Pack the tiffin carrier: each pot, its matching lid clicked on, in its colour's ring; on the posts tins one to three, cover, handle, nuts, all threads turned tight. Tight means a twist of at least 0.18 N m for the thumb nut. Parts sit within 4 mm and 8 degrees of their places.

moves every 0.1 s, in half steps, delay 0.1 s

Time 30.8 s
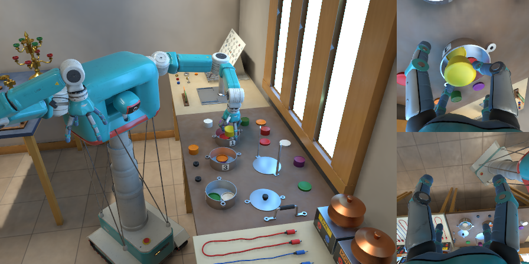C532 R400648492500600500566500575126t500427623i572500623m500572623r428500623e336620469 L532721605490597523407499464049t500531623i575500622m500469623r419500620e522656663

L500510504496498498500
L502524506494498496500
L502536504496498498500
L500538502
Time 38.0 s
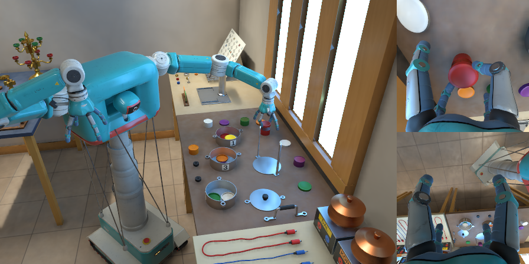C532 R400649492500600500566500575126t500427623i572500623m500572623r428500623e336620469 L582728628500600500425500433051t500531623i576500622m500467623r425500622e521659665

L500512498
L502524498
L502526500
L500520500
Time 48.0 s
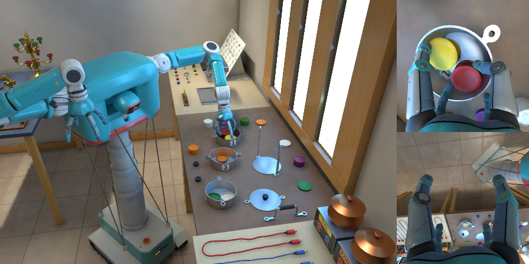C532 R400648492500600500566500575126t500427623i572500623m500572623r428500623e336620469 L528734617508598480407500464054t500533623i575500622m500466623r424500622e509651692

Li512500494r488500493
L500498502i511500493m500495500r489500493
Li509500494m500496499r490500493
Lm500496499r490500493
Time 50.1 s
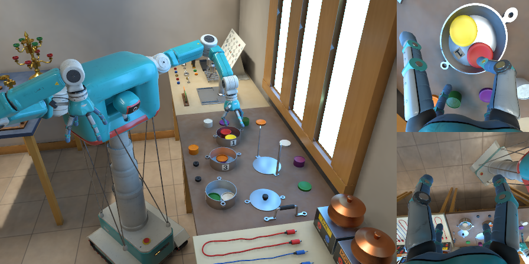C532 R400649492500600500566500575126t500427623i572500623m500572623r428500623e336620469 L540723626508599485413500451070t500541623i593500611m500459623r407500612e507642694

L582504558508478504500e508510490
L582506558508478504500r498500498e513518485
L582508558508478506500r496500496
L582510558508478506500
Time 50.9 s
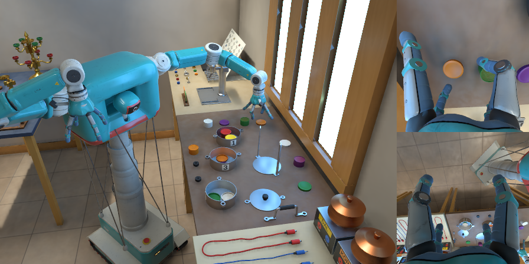C532 R400648492500600500566500575126t500427623i572500623m500572623r428500623e336620469 L575728651502600497433499426070t500542623i593500611m500459623r408500612e513652685

L517514515
hold
L500498502500498498500
hold
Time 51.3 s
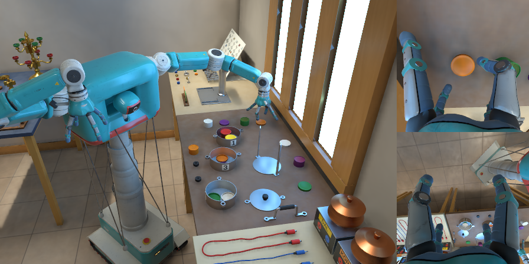C532 R400648492500600500566500575126t500427623i572500623m500572623r428500623e336620469 L580732655499600500438500422070t500542623i593500611m500459623r408500612e516657680

L500498500500500500500
hold
hold
L498514500
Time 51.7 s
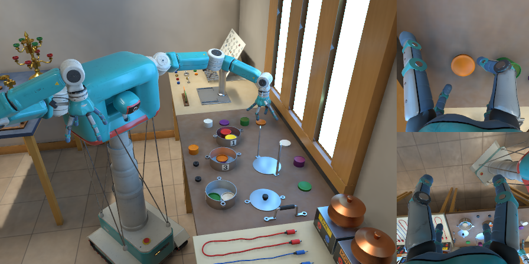C532 R400649492500600500566500575126t500427623i572500623m500572623r428500623e336620469 L581732655500600500438500421070t500542623i593500611m500459623r408500612e516657680

L500530500
L500534500
L500528502t500496500m500504500
L498524502t500495500m500505500
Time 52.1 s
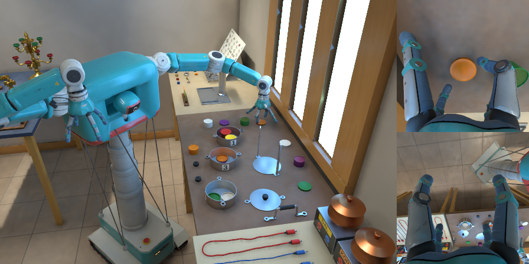C532 R400649492500600500566500575126t500427623i572500623m500572623r428500623e336620469 L581737655500600500438500421070t500542623i593500611m500459623r408500612e516660678

L498518502t500495500m500505500
L500508500t500495500m500505500
L500500500t500495500m500505500
Lt500495500m500505500
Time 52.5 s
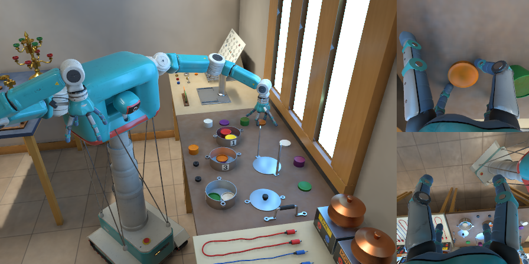C532 R400648492500600500566500575126t500427623i572500623m500572623r428500623e336620469 L580742655500600500438500421061t500537623i593500611m500463623r408500612e516663677

Lt500495500m500505500
Lt500499500m500501500
Lt500495498i502500498m500509498r497500497
Lt500489496i499500500m500517495r499500499
Lt500486495i497500503m500523492r502500502
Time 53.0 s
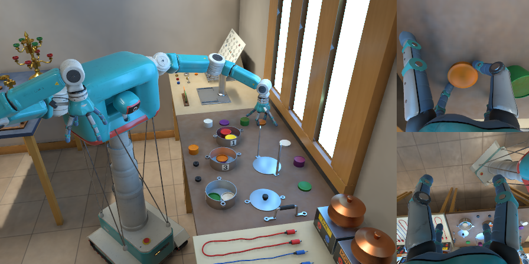C532 R400649492500600500566500575126t500427623i572500623m500572623r428500623e336620469 L581742655500600500438500421053t500532623i593500611m500465623r408500612e516663677

Li496500503r504500503
Lt500486495i496500503r504500503
L498494500i496500503r504500503
L494474500500502500500i496500503r504500502
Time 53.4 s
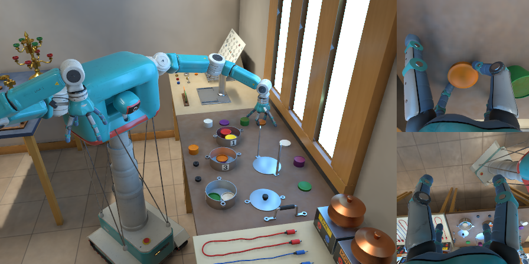C532 R400649492500600500566500575126t500427623i572500623m500572623r428500623e336620469 L580742655500600500438500421051t500531623i589500615m500467623r411500615e516663677

L486450497500506500500
L463436484500516500500
L439434473500524500500r505500503
L424444463500526500500
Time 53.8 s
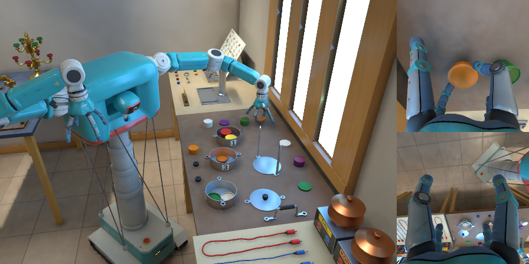C532 R400648492500600500566500575126t500427623i572500623m500572623r428500623e336620469 L577733653500600500434500425051t500531623i585500618m500467623r416500618e515656683

L418458452500526500500r506500503
L416470444500526500500
L415478440500526502500
L415486438498526502500r502500501
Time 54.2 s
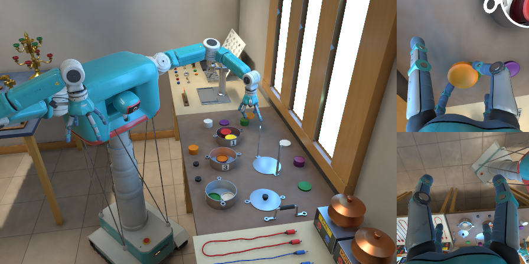C532 R400648492500600500566500575126t500427623i572500623m500572623r428500623e336620469 L560724643501600501420501440051t500531623i584500618m500467623r422500621e510645690

L417492438498526500500
L417496438500524500500
L415498434500524502500
L417498434500524502500
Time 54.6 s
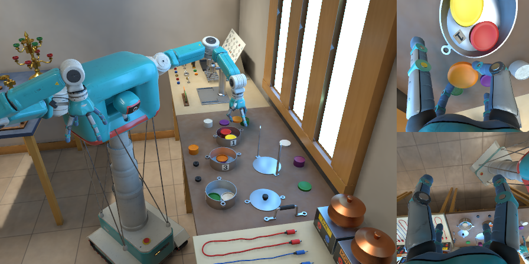C532 R400648492500600500566500575126t500427623i572500623m500572623r428500623e336620469 L541722629501600500410501456051t500531623i584500618m500467623r424500622e510644691

L419498436500524500500
L417500436500524500500
L417498436500524502500
L417498436500524502500e524538447
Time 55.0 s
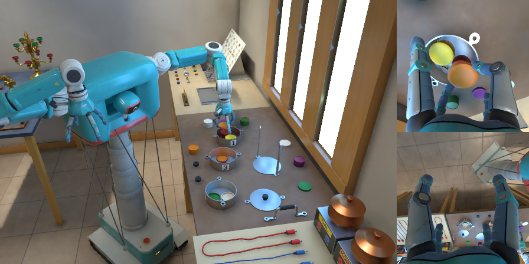C532 R400648492500600500566500575126t500427623i572500623m500572623r428500623e336620469 L523722615500600500404500473051t500531623i584500618m500467623r424500622e514650685

L417500436500524500500e525538437
L417502436500524500500
L419504436500524500500
L419508438500524500500
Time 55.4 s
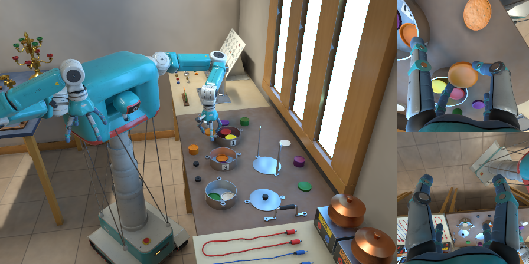C532 R400648492500600500566500575126t500427623i572500623m500572623r428500623e336620469 L507722602500600500401500490051t500531623i584500618m500467623r424500622e519659671

L422514443500526502500
L442522455500522502500
L465524472500516500500
L483516487498510500500
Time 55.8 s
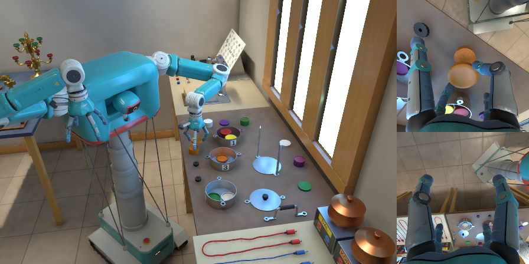C532 R400649492500600500566500575126t500427623i572500623m500572623r428500623e336620469 L489726588499600501401499510051t500531623i584500618m500467623r424500622e521670653

hold
L498498502
hold
L498498502
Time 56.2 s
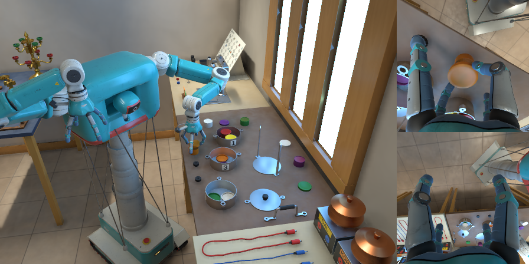C532 R400648492500600500566500575126t500427623i572500623m500572623r428500623e336620469 L487728586499600500401499514051t500531623i584500618m500467623r424500622e520672651

L494510502
L492522504
L494522504
L496516502
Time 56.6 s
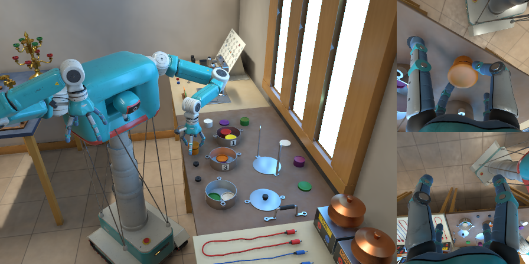C532 R400649492500600500566500575126t500427623i572500623m500572623r428500623e336620469 L486732587499600500401499514051t500531623i584500618m500467623r424500622e520673651

L498512500
L500508500t500489497m500516496
L500504502t500496499m500505499
L500502502t500501500m500499500
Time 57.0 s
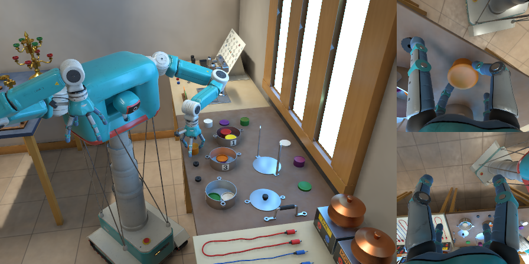C532 R400648492500600500566500575126t500427623i572500623m500572623r428500623e336620469 L486734587500600500401500514051t500531623i584500618m500467622r424500622e519675651

Lt500502500m500497501
Lt500503500m500497500
Lt500504500m500496500
Lt500506500i506500496m500495500r490500495
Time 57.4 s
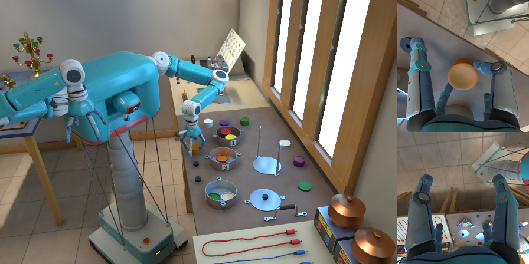C532 R400649492500600500566500575126t500427623i572500623m500572623r428500623e336620469 L486735587499600500401499514057t500534623i584500618m500464623r424500622e519675651

Li505500496r487500493
Li509500493r489500493
Lr492500495
Lt500501500i506500495
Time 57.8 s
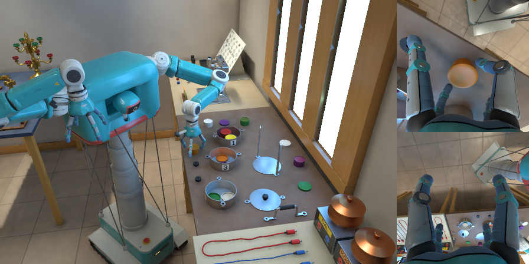C532 R400649492500600500566500575126t500427623i572500623m500572623r428500623e336620469 L486735587499600500401499514066t500539623i589500615m500460623r412500616e519675651

Lr495500496
Li503500497
Li506500495
Li505500495
hold
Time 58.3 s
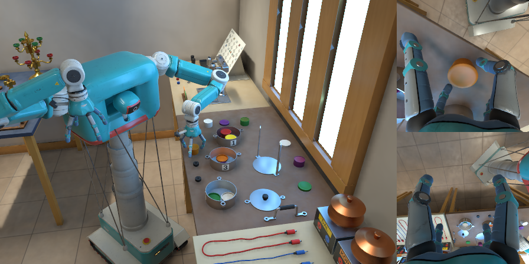C532 R400649492500600500566500575126t500427623i572500623m500572623r428500623e336620469 L486734587499600500401499514067t500540623i593500611m500460623r411500614e519675651

Li503500497r497500497
L498494502i502500498
L492478502i502500498r496500497
L482466503
L462476506i502500498
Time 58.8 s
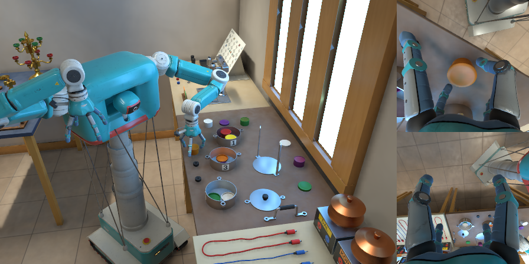C532 R400649492500600500566500575126t500427623i572500623m500572623r428500623e336620469 L485734587499600500401499514067t500540623i593500611m500460623r411500614e519675651

L450494510i502500498r497500497
L462512506i502500498r497500497
L480524503i504500496r497500497
L494528502
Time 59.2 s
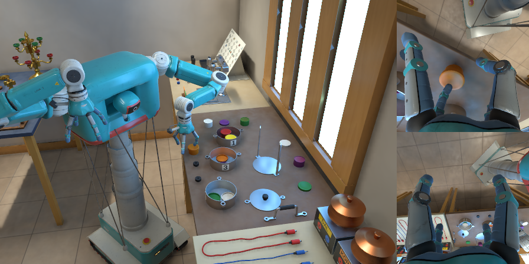C532 R400649492500600500566500575126t500427623i572500623m500572623r428500623e336620469 L477731588500600500401500514067t500540623i591500613m500460623r408500612e519677648

L496528502r497500497
L496528502502500502500
L498518502t500501500m500499504
L498496502m500499505r494500495
